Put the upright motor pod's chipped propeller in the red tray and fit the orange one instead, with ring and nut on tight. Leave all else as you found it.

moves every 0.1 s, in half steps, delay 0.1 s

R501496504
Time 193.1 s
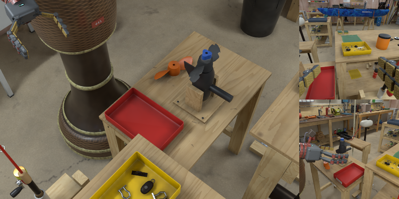C554 R415690443559535428424494435132e372562493

R501500504
R499510503e499514498
R499524503e500528500
R501536504e499540498
R501546504e495550493
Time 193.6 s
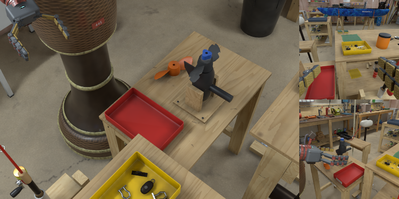C554 R415693443559535428424494435132e372565492

R501548502e495554493
R499546503e497550497
R499540504e500544500
R499538504e500542500
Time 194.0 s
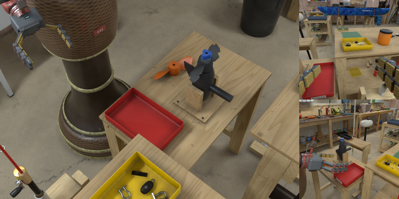C554 R415704443560535428424494435132e371576491

R501536504e503540501
R501540502e502544499
R501540502e502544499
R499540503e500544500
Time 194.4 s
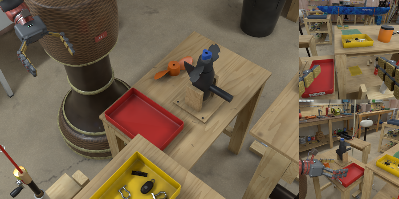C554 R415713443559535428424494435132e372585491

R499538504e500542500
R501536504e500540500
R501534504e502540499
R501534502e503536501
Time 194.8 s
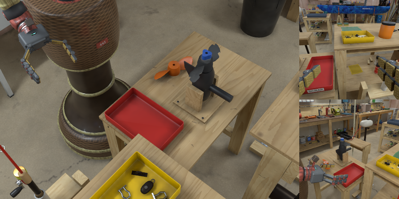C554 R415722443559535428424494435132e372594491

R499526503e505530507
R499512503e505516507
hold
hold
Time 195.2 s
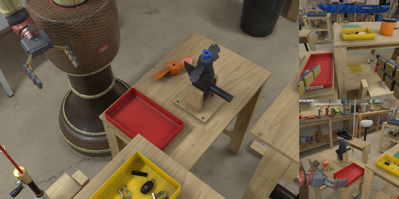C554 R415728443560535428424494435132e372599493

hold
hold
R503496503
R517486507503496503500
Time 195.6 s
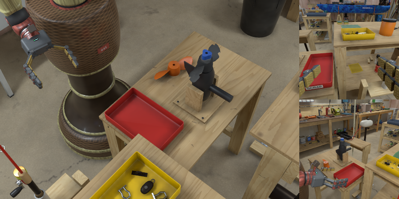C554 R415728443559535428424494435132e372599493

R535472509508490506500
R555456512512484511500
R574446516516480516500
R585440519517476517500
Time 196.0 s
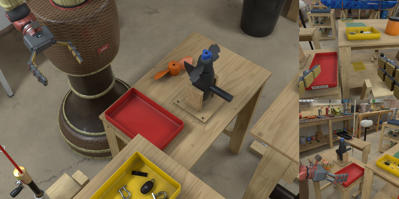C554 R422723444562541434429495430132e382590496

R590438519517474519500e606422603
R593442518517472517500e593440614
R598446520517470517488e571458598
R600454520514470516500
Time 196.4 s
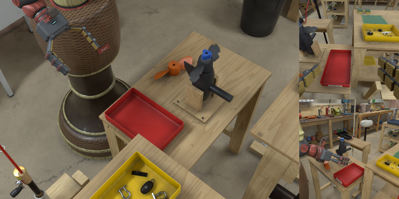C554 R441711448566558451443495418132e404574517

R602462519512470515475
R606474518511470513500
R608480519509470514463
R608486519508472512500
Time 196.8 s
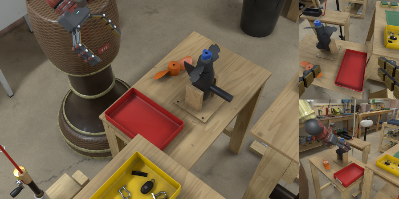C554 R460704452566568469459498409132e413567527

R609490521508472510460
R609492521506472511460
R609492521506474511460
R609494521505478515460
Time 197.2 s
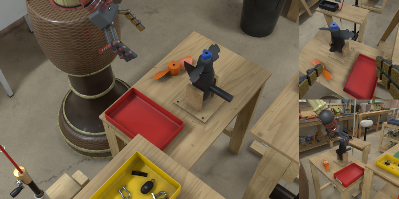C554 R486702456562577488481500402120e419566524

R607500520505480520460
R605504520504480524460
R602508519504482528466
R595512517501484532500
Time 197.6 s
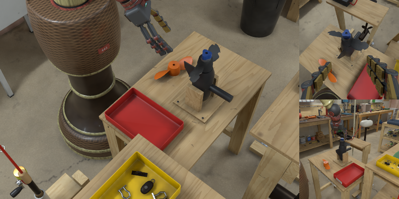C554 R509702460551586500496502400084e431567519

R586514516499486534481
R577514515497488535500
R570514513496490535497
R566516513495492534500
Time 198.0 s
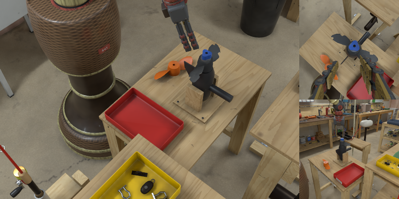C554 R528705463527596504507502400056e448572514

R563516510494494532500
R547512507494494525500
R532506506495496517500
R512500504
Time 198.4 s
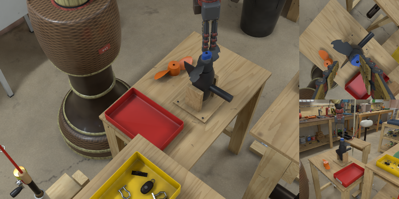C554 R542709465503600500512500401053e465580511

R501496502500500500500
hold
hold
hold
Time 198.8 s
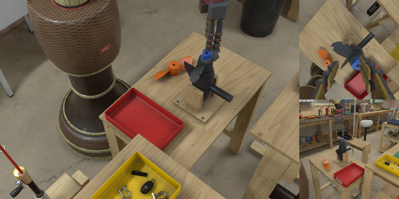C554 R544710466500600500512500401053e468582511

R498498501
R496496501
hold
R494494500
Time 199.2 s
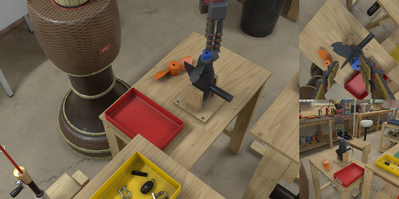C554 R544710466500600500512500401053e468582511

hold
hold
hold
R491502486
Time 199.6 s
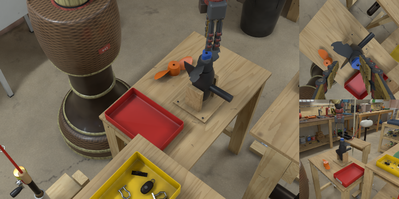C554 R544709466500600500512500401053e468582511

R486510471
R484518467
R486524473
R491526486
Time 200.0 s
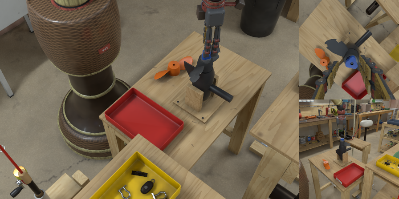C554 R542713460500600500512500401053e468583508

R495524498
R496512501
R496502501
hold
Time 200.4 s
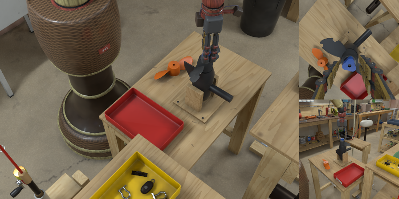C554 R541717459500600500512500401053e470585506

R497498499500500500460
R497498499500500500460
R498496501500500500460
R496496501
R496496501500500500460
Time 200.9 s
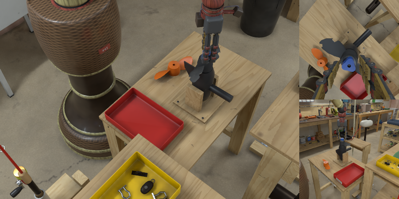C554 R541717459500600500512500401049e470585506

R496496501500500500460
R498496501500500500466
hold
hold
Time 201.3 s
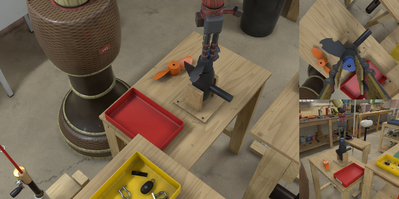C554 R541717459499600500512500401031e470585506

hold
hold
hold
R496496501499454498500
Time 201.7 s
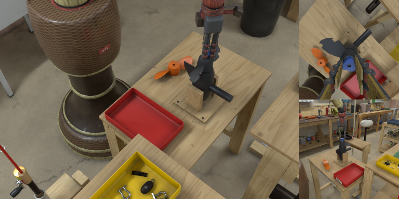C554 R541717459499600500512500401030e470585506

R496496501499408498500
R498496501500386500500
R498496501500384500500
R498496501500386500500
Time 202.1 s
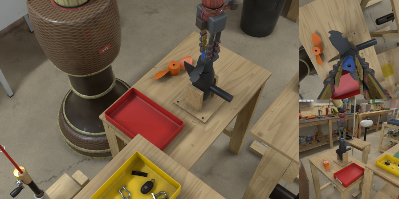C554 R541717459500600500560500420030e470585506

R498496501500386500500
R498496501500386500500
R498496501500386500500
R498496501497388499500
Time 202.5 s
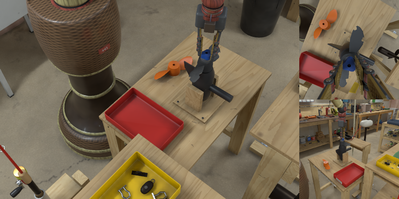C554 R541717459500600500600500492030e470586506

R498496501497388499500
R498496501500386500500
R500496500500386500500
R500496500500386500500
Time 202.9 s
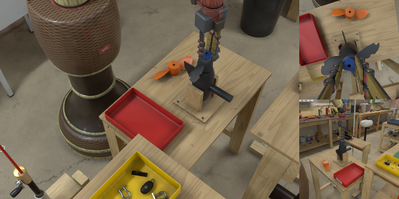C554 R541717459500600500574500568030e470585506

R500496500500386500500
R501496502498386501500
R501496502498386501500
R501496502499388498500
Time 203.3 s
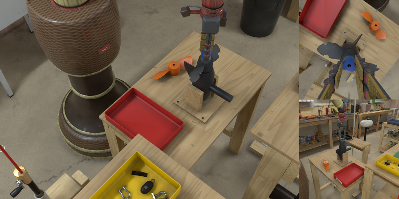C554 R541717459500600500499500600030e470586506

R499496503499388498500
R499496503499386498500
R499496503499386498500
R499496503499386498500
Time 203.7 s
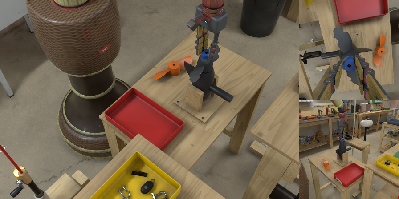C554 R541717459499600500426500567030e470586506

R499496503499386498500
R499496503499386498500
R499496503499388498500
R499496503499388498500
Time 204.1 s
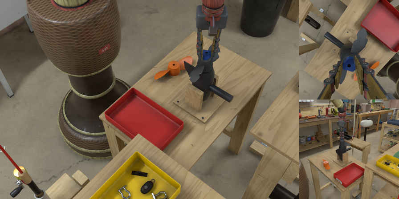C554 R541717459499600500400499490030e470586506

R499496503499394498512
R497496503499432498500
R497496503499474498500
hold
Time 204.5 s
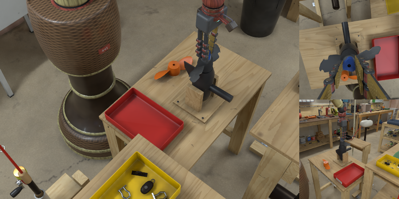C554 R541717459500600500430499429030e470586506

hold
hold
hold
hold
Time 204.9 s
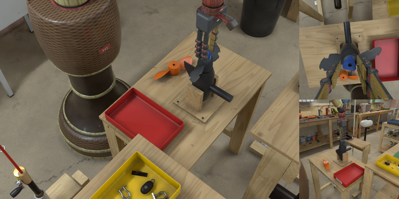C554 R541717460500600499431500427043e469586507

R497496499500508500500
R497496499500546500500
R498496501502588499500
R496496501502610499500
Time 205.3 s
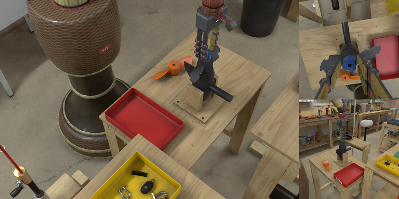C554 R541717459500600499422500437043e469586507

R496496499500614500500
R496498499500614500500
R498498501500614500500
R498496501500614500500
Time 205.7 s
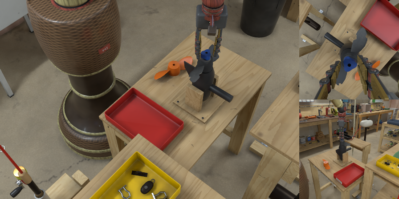C554 R541717459500600500401500514043e469586506

R496496501500614500500
R496496501502614499500
R496496499501614497500
R497496499499614498500
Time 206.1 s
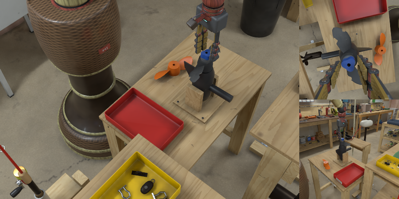C554 R541717459500600500444500583043e469586506

R496496499500614500500
R498496501500614500500
R498496501502614499500
R496496501502614499500
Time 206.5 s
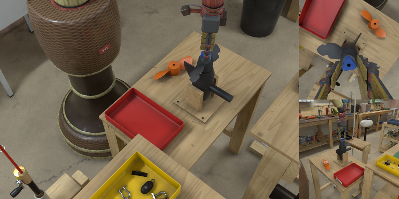C554 R541717459500600499524501597043e469586507

R496496499502614499500
R496496499500614500500
R498498501500614500500
R498498501500614500500
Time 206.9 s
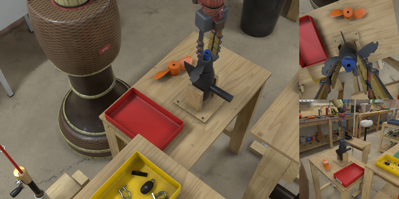C554 R541717459500600500588500547043e469586507

R496496501502614499500
R496496501501614497500
R496496499499614498500
R496496499500614500500
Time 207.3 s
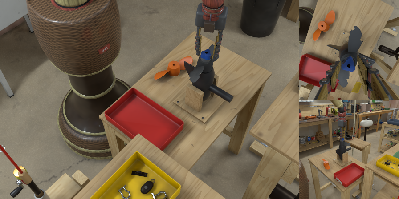C554 R541717459500600500597500476043e469586507

R498496501500614500500
R498498501502614499500
R496498501502614499500
R496496499500614500500
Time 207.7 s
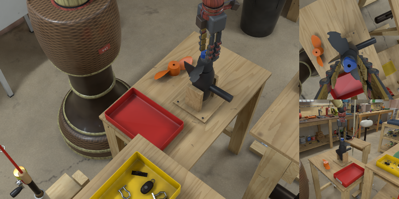C554 R541717459500600500547500412043e469586507

R496496501500606500500
R498496501499568498500
R498496501499526498500
R497496499500504500500
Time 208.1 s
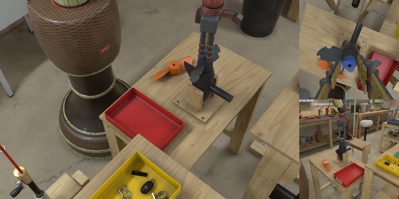C554 R541717459500600500469500405043e469586507

R496496501500500500460
R498496501500500500460
R498496501500500500460
hold
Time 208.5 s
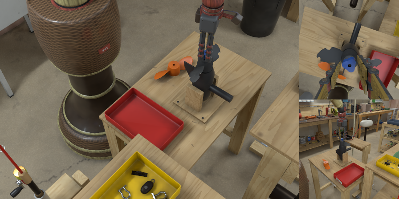C554 R541717459500600500466500406043e469586507

R496496499
R496496499500498500461
Re513496493
R496496501500500500500
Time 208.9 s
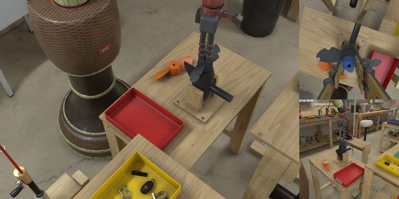C554 R541717459500600500467500406032e469587507

Re513496493
Re513496493
Re512496492
Re512496492
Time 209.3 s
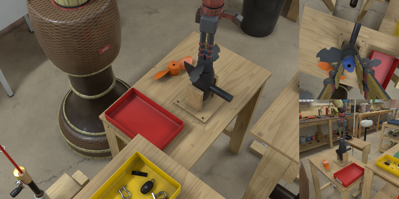C554 R541717459500600500467500406031e469587507

Re512496492
Re512496492
Re512496492
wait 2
R497496503500454500500
R497496503500408500500
R496496501500386500500
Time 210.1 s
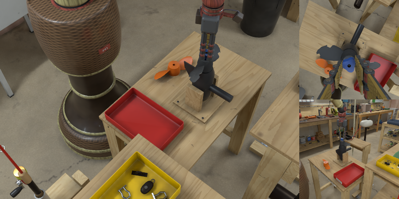C554 R541717459500600500488500401031e469586507

R496496501500384500500
R496496501500384500500
R496496501500386500500
R498496501500386500500
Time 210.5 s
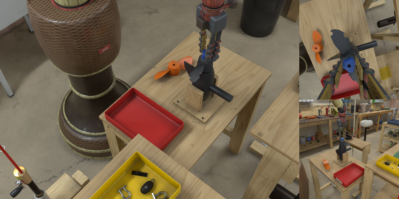C554 R541717459500600500566500425031e469587507

R498496501500386500500
R498496501497386499500
R498496501497386499500
R498496501500386500500
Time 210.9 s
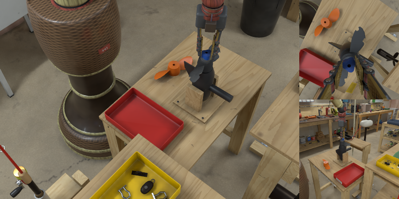C554 R541717459500600500600500498031e469587507

R498496501500386500500
R498496501500386500500
R500496500500386500500
R500496500500386500500
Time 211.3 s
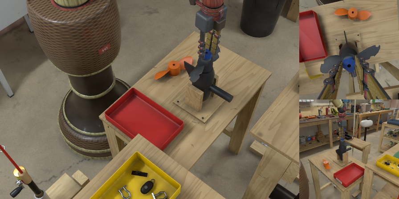C554 R541717459500600500568500573031e469587507

R500494500499386498500
R500494500499386498500
R501494502499384498500
R501494502499384498500
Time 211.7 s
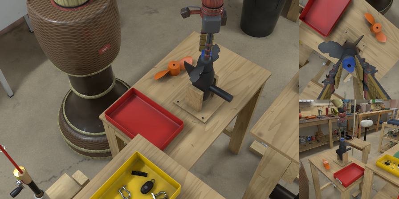C554 R541717459500600500491500600031e469587507

R501494502499386498500
R501494502499386498500
R499494503499386498500
R499494503499386498500
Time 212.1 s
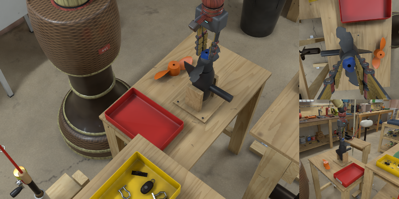C554 R541717459499600500427500568031e469587507

R499494503499386498500
R499494503499386498500
R499494503499386498500
R499494503499386498500
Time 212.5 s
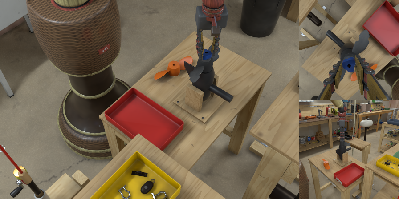C554 R541717459499600500400499491031e469587507

R497494503499394498512
R497494503499432498500
R497494503500474500500
hold
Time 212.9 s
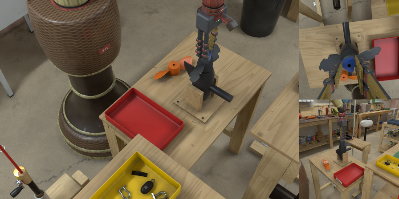C554 R541717459500600500431499428033e468587507

hold
hold
R497498499499508498500
R497496499499546498500
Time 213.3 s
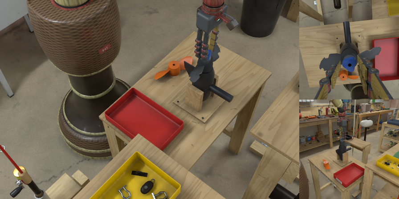C554 R541716459499600500431499428043e469587507

R496496499502588499500
R496496499502610499500
R498498501500614500500
R498496501500614500500
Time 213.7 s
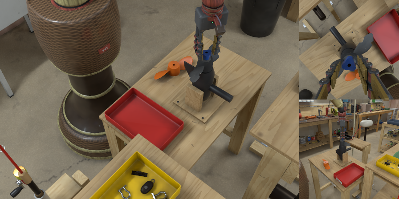C554 R541717459500600500401500483043e468587507

R496496501500614500500
R496496499500614500500
R496498501500614500500
R496498501502614499500
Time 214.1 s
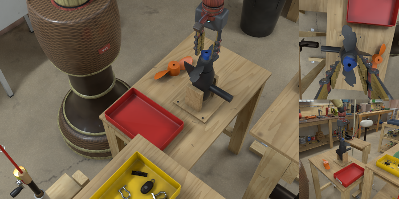C554 R541716459500600500421500562043e468587507

R496498501501614497500
R497496499500614500500
R496496499500614500500
R497496499500614500500
